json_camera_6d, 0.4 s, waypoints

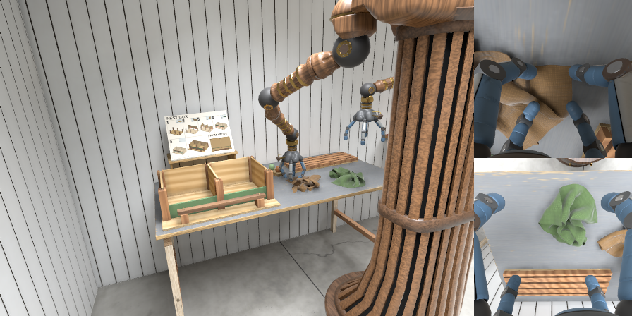R 764 -118 1578, 7 95 29, -88 -8 47, 180, tips 0 -99 179, 100 0 179, 0 100 179, -100 0 179. L 366 120 1732, 7 95 29, -94 -3 33, 71, tips 0 46 179, 46 0 179, 0 -45 179, -46 0 179. Base. Camera 683, -7 -95 -30
{"right": {"position": [0.764, -0.118, 1.578], "rotation": [-0.472, 0.290, -0.832, -0.879, -0.083, 0.470], "gripper": 0.180, "thumb": [0.000, -0.099, 0.179], "index": [0.100, 0.000, 0.179], "middle": [0.000, 0.100, 0.179], "ring": [-0.100, 0.000, 0.179]}, "left": {"position": [0.366, 0.120, 1.732], "rotation": [-0.321, 0.297, -0.899, -0.945, -0.031, 0.327], "gripper": 0.071, "thumb": [0.000, 0.046, 0.179], "index": [0.046, 0.000, 0.179], "middle": [0.000, -0.045, 0.179], "ring": [-0.046, 0.000, 0.179]}, "base": [0.000, 0.000, 0.000]}

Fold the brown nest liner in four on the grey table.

{"right": {"position": [0.765, -0.118, 1.577], "rotation": [-0.472, 0.291, -0.832, -0.879, -0.083, 0.470], "gripper": 0.181, "thumb": [0.000, -0.100, 0.179], "index": [0.099, 0.000, 0.179], "middle": [0.000, 0.099, 0.179], "ring": [-0.100, 0.000, 0.179]}, "left": {"position": [0.368, 0.123, 1.731], "rotation": [-0.321, 0.298, -0.899, -0.945, -0.031, 0.327], "gripper": 0.072, "thumb": [0.000, 0.045, 0.179], "index": [0.046, 0.000, 0.179], "middle": [0.000, -0.046, 0.178], "ring": [-0.046, 0.000, 0.179]}, "base": [0.000, 0.000, 0.000]}
